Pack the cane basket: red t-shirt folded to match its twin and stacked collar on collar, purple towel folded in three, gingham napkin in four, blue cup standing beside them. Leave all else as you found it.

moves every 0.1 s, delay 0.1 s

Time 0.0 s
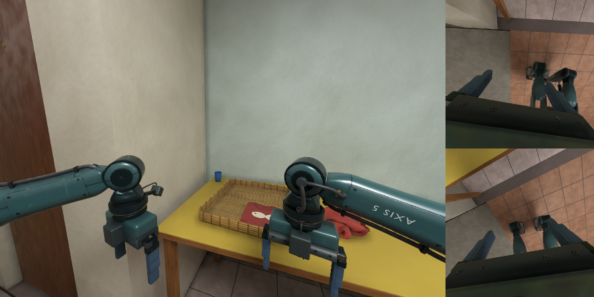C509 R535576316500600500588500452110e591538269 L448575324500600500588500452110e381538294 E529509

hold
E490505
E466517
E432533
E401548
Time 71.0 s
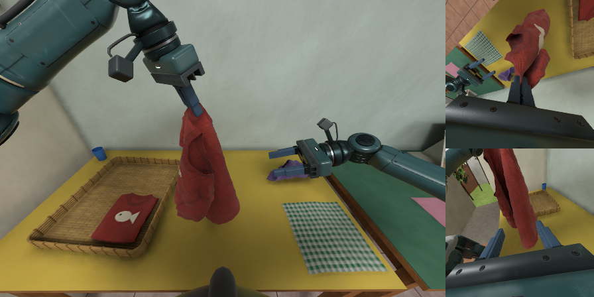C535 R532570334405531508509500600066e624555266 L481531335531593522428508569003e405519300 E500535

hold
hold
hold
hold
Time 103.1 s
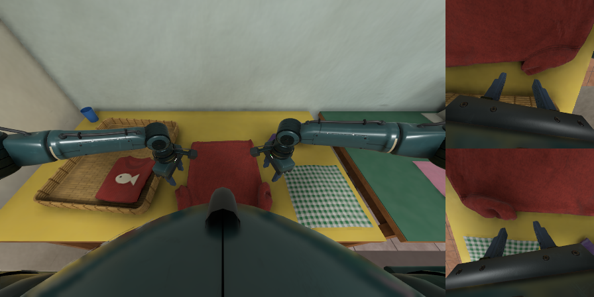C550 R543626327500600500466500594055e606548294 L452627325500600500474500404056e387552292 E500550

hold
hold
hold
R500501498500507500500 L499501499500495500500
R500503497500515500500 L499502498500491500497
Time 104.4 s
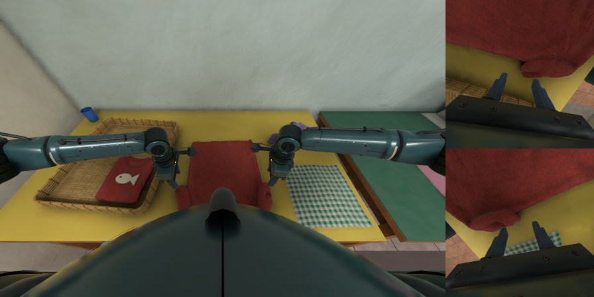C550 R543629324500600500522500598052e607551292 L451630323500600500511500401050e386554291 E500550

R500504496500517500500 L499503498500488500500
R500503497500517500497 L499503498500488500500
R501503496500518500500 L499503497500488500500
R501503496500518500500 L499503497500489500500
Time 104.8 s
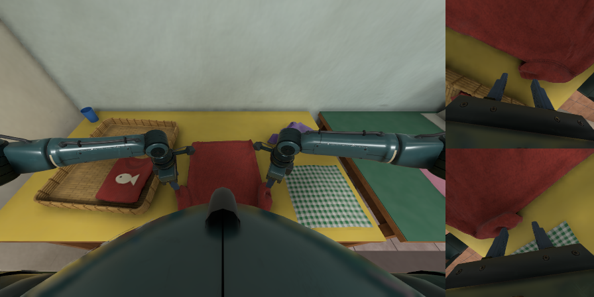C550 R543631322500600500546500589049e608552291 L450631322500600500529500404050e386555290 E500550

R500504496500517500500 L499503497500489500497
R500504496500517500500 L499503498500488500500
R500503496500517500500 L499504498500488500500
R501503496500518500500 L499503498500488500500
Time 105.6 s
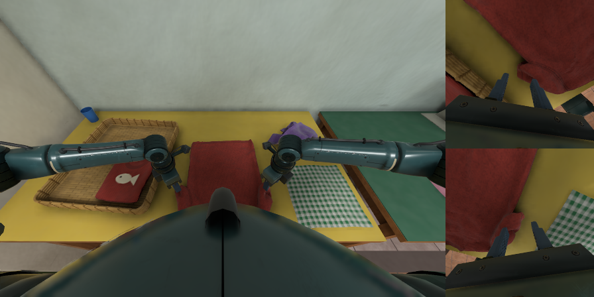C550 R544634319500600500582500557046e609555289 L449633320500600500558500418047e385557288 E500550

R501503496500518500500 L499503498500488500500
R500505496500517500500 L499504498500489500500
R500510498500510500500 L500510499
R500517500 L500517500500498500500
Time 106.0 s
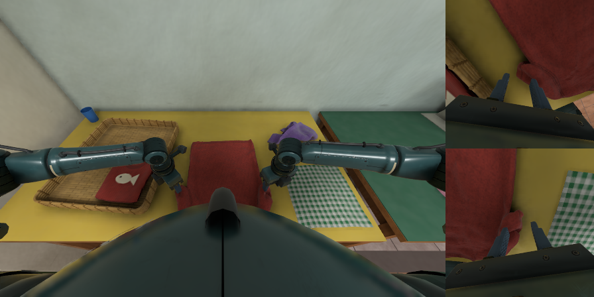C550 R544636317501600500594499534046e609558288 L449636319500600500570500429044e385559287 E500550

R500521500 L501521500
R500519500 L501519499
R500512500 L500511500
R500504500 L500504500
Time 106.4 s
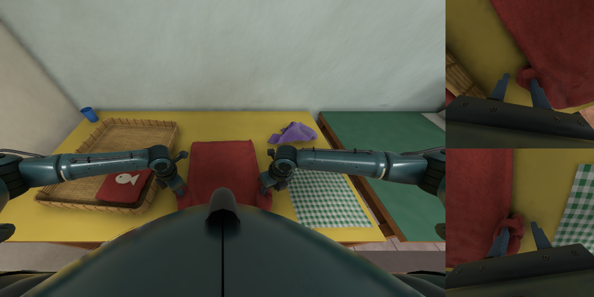C550 R544644317501600500594500534046e607561288 L449643319500600500571500429044e387563287 E500550

hold
hold
L500501500
R500501500 L500502500
R500502500 L500502500
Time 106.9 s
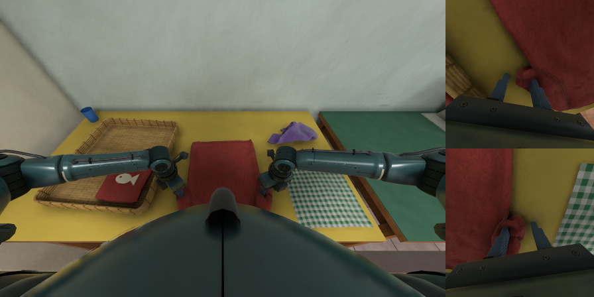C550 R544644317501600500594500534046e607561288 L449644319500600500571500429044e387563287 E500550

R500503500 L500502500
R500503500 L500503500
R500503500 L500503500
L500503500
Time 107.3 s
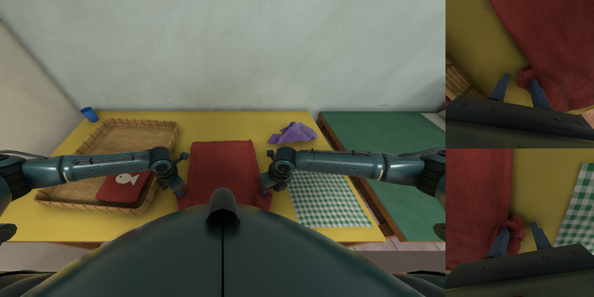C550 R544645318500600500594500534046e607562288 L449645319500600500570500429043e387563287 E500550

hold
R500502500500500500491 L500503500500500500492
hold
L499502500
hold
R501502500500500499490 L499502501500499501491
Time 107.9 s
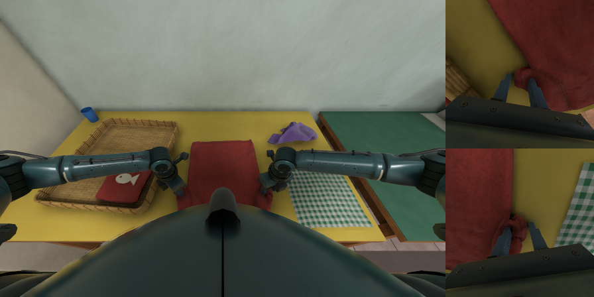C550 R544645317500600500594500534037e607562288 L449645319501600500570500429036e387563287 E500550

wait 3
L499503500
R501503500
L499502500
hold
hold
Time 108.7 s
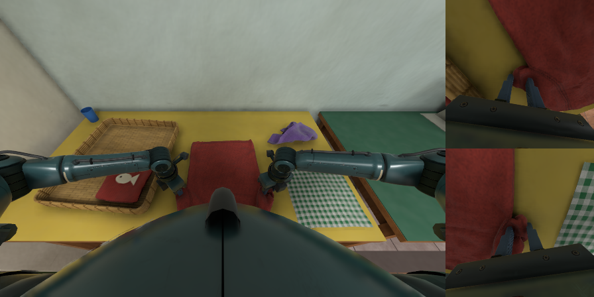C550 R544645317500600500594500534027e607562288 L449645319500600500571500429027e387563287 E500550

R502502500 L499503500
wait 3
R501503500
hold
L499502500
hold
R501502500 L499503501
hold
L499503500500500501497
R501503500 L499502500500500501490
hold
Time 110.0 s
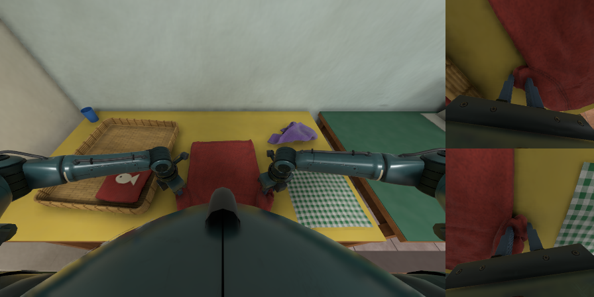C550 R544645317500600500594500534027e607562288 L449645319500600500571500429017e387564287 E500550

R501503500500500500490
L499503501
R502502500
hold
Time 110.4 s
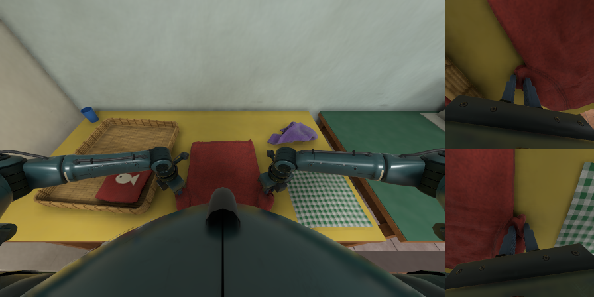C550 R544645317499600500594501534018e607562288 L449645319500600500571500429017e387564287 E500550

R501503500500501499492 L498503500500500500493
hold
R501502500500500499500
L499502500500500501497
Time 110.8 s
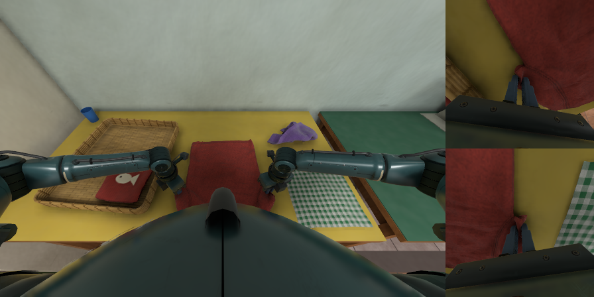C550 R544645317500600500594500534010e607562288 L449645319501600500570499429010e387564287 E500550

hold
L499503501500500501504
R501503500500500499495 L499503501500500501495
R501503501500500499495
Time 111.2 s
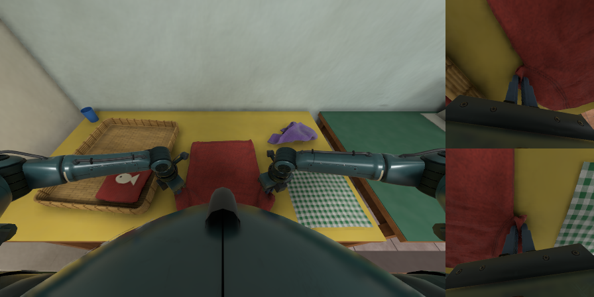C550 R544645317500600501594500534010e607562288 L449645319500600500570500429008e387564287 E500550

R502502500500500500495 L499503500500499500500
L499503500
R501503500
hold
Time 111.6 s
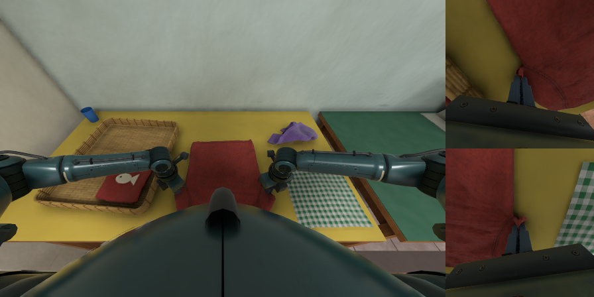C550 R544645317500600501594500534003e607562288 L449645319500600500571500429003e387564287 E500550

hold
hold
hold
L499502500
R501502500
L499503500
hold
hold
R501503501
hold
hold
hold
R501502500
hold
hold
hold
R501503500
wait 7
R501502500
hold
hold
R501503501
hold
hold
R501502500
hold
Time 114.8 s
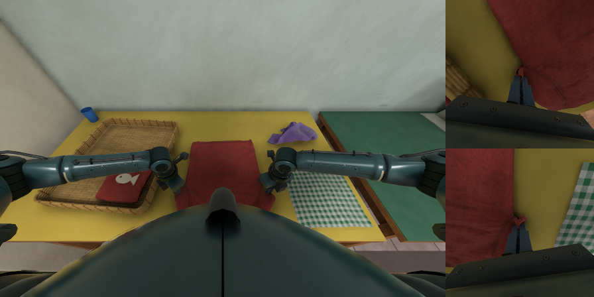C550 R544645317500600501594500534003e607562288 L449645319500600500571500429003e387564287 E500550

hold
hold
R501503500
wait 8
R501502500
hold
hold
R501503501
hold
hold
hold
R503496500499499499500 L497496500
R505490500 L496490499
R505486500500498499500 L496486499
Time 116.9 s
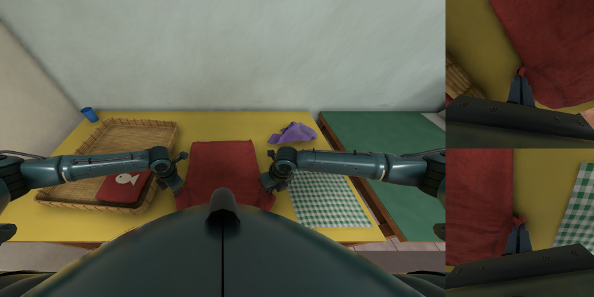C550 R545643317500600500594500535003e608561287 L448643318500600500571500429003e386562286 E500550

R505486499500497499500 L496486499
R507491496500496500500 L493491496500499500500
R510497494500496500500 L491498493500497500500
R512501492500496500500 L490502491500496500500
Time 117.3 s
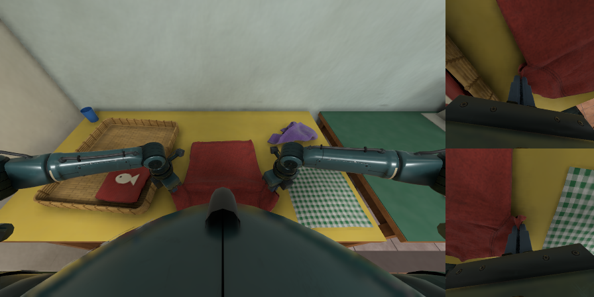C550 R548639316501600500592499540003e611558285 L446639317500600500572500431003e383560284 E500550

R511502492500495500500 L490502490500496501500
R511502492500495500500 L489502490499496501500
R512502493500496499500 L489502491499496500500
R513502493500496499500 L488502491500495500500
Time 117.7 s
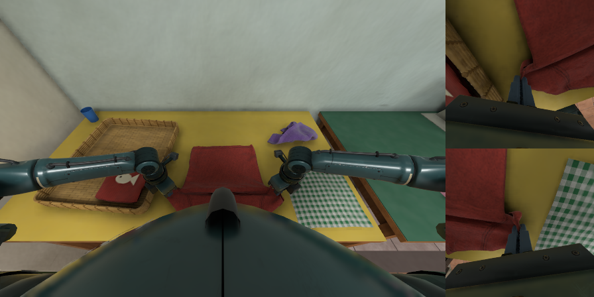C550 R552639312500600500589500546003e615557281 L442639313500600499576499435003e380560280 E500550

R513502493500496499500 L488502492500496501500
R510502496500497499500 L491501495500497502500
L494501498
hold
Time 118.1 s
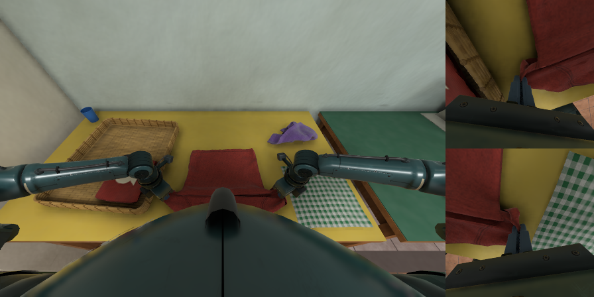C550 R554640311499600500586501550003e617556279 L440640310501600500578499438003e378559277 E500550

hold
hold
R502503503499503498500 L498503506500502502500
R499505507499504498500 L501505511500504502500
R498506510500505497500 L503505514500504502500
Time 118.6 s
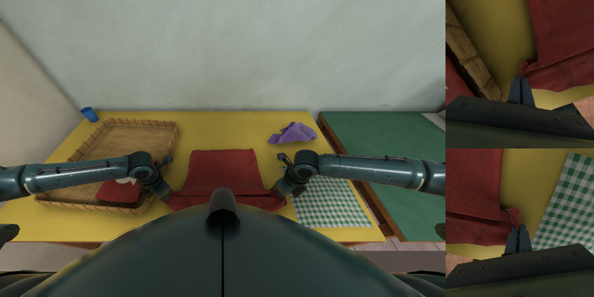C550 R553640311499600500587501549003e615557280 L441640311501600500577499436003e379560279 E500550

R497505510500505497500 L504505514500505502500
R496505509500505498500 L505505513500505502500
R495505508500504499506 L505505512500504502510
R497503506 L503503508501503501507
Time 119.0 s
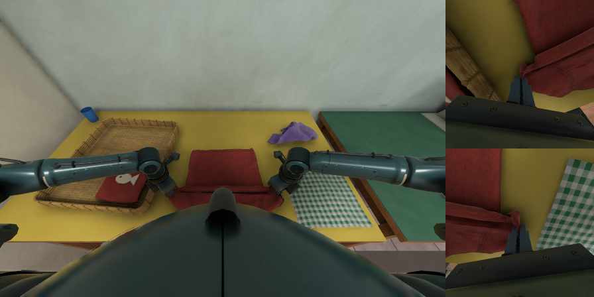C550 R551642315501600499590500543003e612559284 L444642317499600499572500431004e383562283 E500550

hold
hold
R500500500500501500510 L500500500500500500509
hold
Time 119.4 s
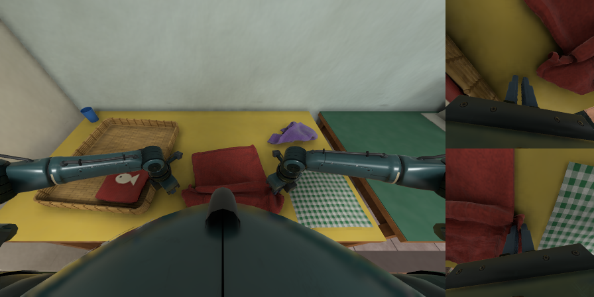C550 R551643316501600499591499542008e612559284 L444643318499600500571501430009e384562284 E500550

R500500500500500500500
hold
R500500500500500500509 L500500500500500500509
hold
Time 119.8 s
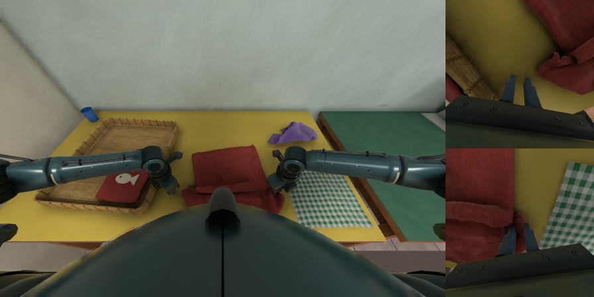C550 R551643316501600499591499541022e612559284 L444643318499600500571501430022e383562284 E500550

hold
hold
R500499500 L500499500
R501491501 L500491500500498500500
R501481501500502500504 L499481501500497500504
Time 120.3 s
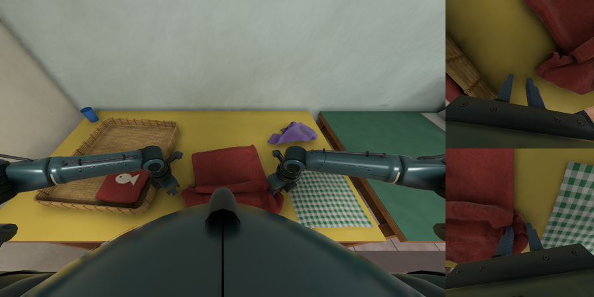C550 R551642316501600499591499541027e612559284 L444642318499600500571501430027e383562284 E500550

R501476501e505487500 L498476502500496500500
R501476501500502500505 L497476501500496501503
R502477501500503500500 L497477501499496501500e496488501
R501477502500503500500 L499477502500496500500e496488501
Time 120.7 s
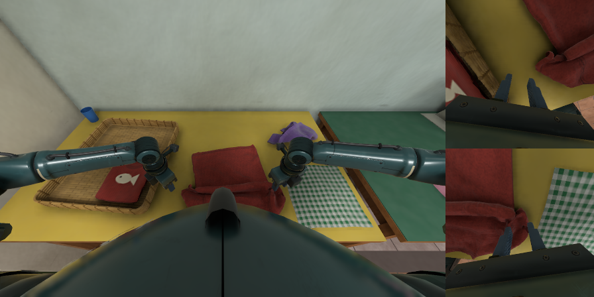C550 R551631317501600500593499538033e614554283 L443631319498600500576501435033e381557283 E500550

R496476506500505500500 L504477506500492500500e500490505
R490477510500507500504 L509477509499487500503
R487477513500508500500 L512477512499484500500
R487477513499509500500 L513477512500484500500
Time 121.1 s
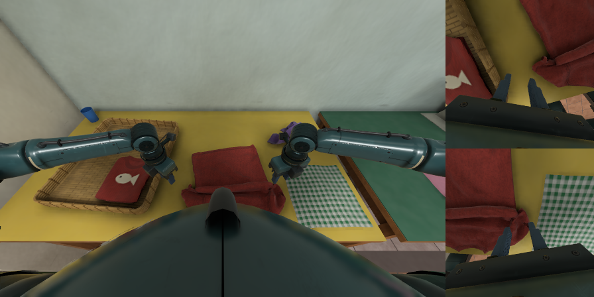C550 R548621320501600500596499529037e613551286 L446621322499600499586501448036e383554287 E500550

R487476513500509500500 L513477511500485500500
R487477513500508500504 L512477511500485500504
R487477513500508500500 L512477512500484500500
R488477513500509500500 L513477512500484500500
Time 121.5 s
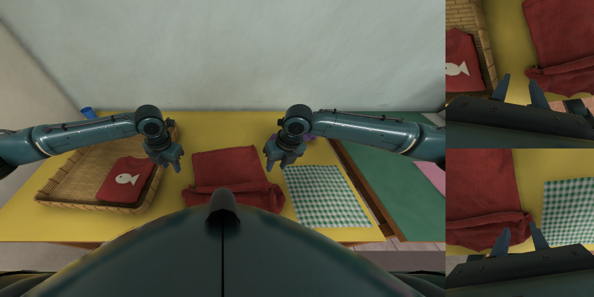C550 R543612325501600499598499518041e609549291 L451612326499600499594501467040e386552290 E500550

R488477513500509500500 L513477511500485500500
R488477513500508500503e488489513 L512477512500485500504
R487477513500508500500 L512478512500484500500
R488479512500508500500 L512479511500485500500
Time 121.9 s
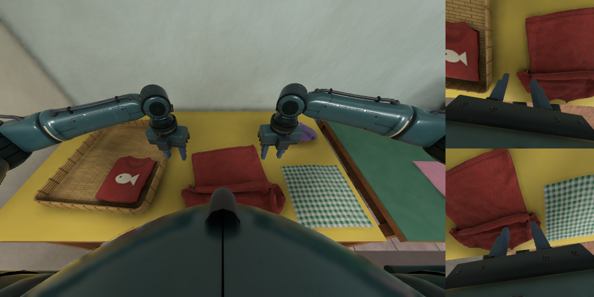C550 R537601332501600499600499504044e603544297 L457601332499600499600501492044e392549297 E500550

R492487507500505500500 L507487506500491500500
R498495502 L503495502
hold
hold
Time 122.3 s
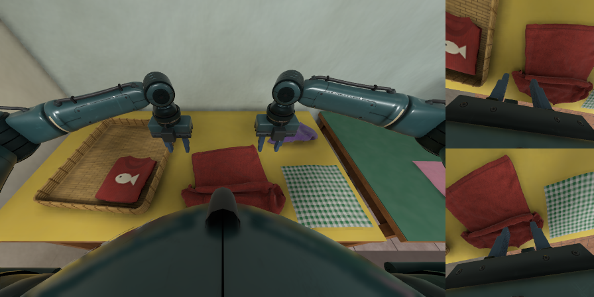C550 R535597333501600499600499499044e601543299 L459597334499600499600501501044e394548299 E500550

R500515516502498500500 L501514511502498500500
R500528532505496501500 L502528522505496500500
R500535539506496501500 L503535527506495500500e508511503
R500534539506496501500 L502534527506495500500
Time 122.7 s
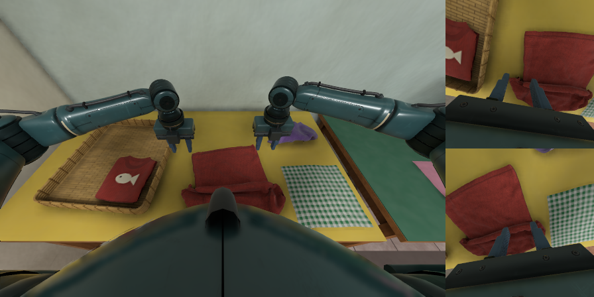C550 R535605342500600503600499503044e599546300 L459605340499600503600501504044e396550299 E500550

R499534538507495501500 L503533526506495500500
R499534538507495501500 L503534526506495500497
R500534539507495501500e483511507 L503533526506495500500
R500534539507496501500e480511508 L502533526506495500500
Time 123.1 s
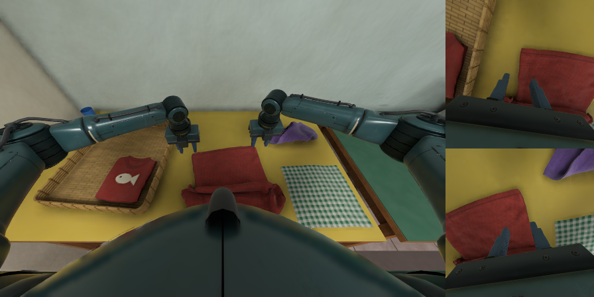C550 R535621360498599513599500510044e591553304 L460622352498599512599501513041e402557302 E500550

R499533539507496501500e477515507 L502533526507495500500
R499533535506496500500 L502532525506496500500
R500529523504497500500 L502529516504498500500
R500526509 L501525505
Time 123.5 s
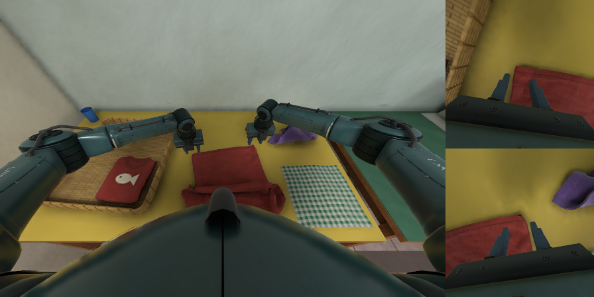C550 R535635374497598520599500515044e581560306 L461635362496598520598500519041e409564303 E500550

R500524501 L501523500
R500522500 L501521500
R500514500 L500513500
R500505500
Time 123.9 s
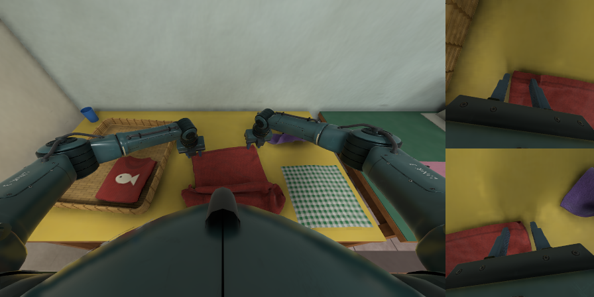C550 R535644374497598520599500515044e578564306 L461644362496598520598500519041e411568302 E500550

hold
hold
hold
R500501500 L500501501
R500502500 L500502500
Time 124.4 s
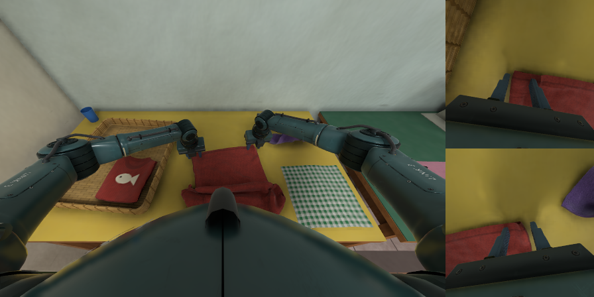C550 R535644374497598520599500515044e578564306 L461644362496598520598500518041e411568302 E500550

R500503500 L500503500
R500503500500500500490 L500503500500500500492
hold
hold
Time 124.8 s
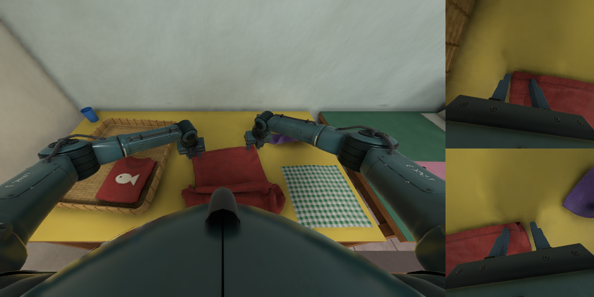C550 R535645374497598521599500515039e578565306 L461644362496598521598500518035e411568302 E500550

R500501500
R500502500500500500492 L499503500500500501492
hold
R501503500500500500497
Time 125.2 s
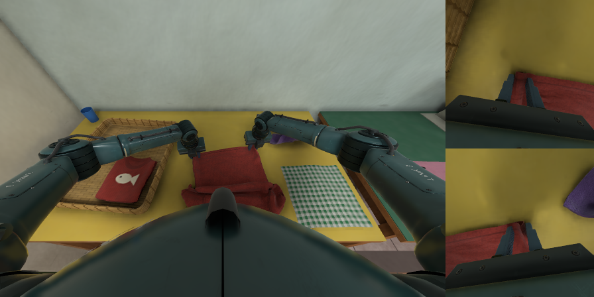C550 R535645374496598521599500515026e578565306 L461644362496598521598500518026e412568302 E500550

L498504499
hold
hold
R501504500500500499494 L498504499499499501492
hold
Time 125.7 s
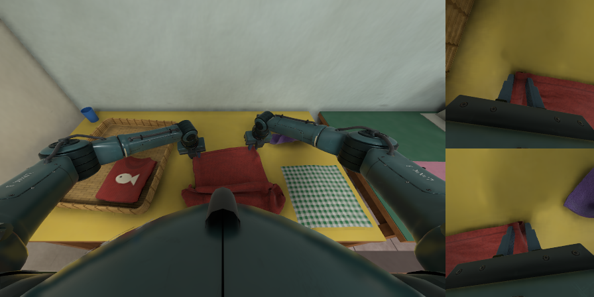C550 R535645374496598521599501515019e578565306 L461644362496598521598500518026e412568302 E500550

R502503500500500499497 L499504499499500501491
hold
R502504500499500499494 L497504500499500501492
hold
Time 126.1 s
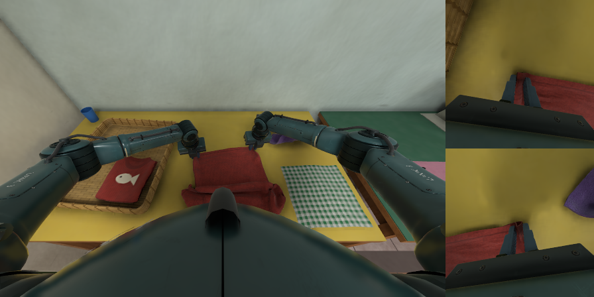C550 R535645374496598521599501516015e578565306 L462644362496598521598500519017e412568302 E500550

hold
R503503500
R503503500500500499495 L497504499500500501495
R502504501500500499495
